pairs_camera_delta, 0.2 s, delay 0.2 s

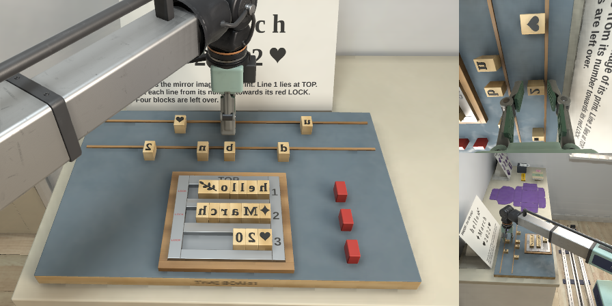R -2 -64 805, 1 70 72, 2 -72 70, 40. Camera 584, -1 -70 -72

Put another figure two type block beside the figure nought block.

position x=+0 y=+0 z=+0 grip=-22
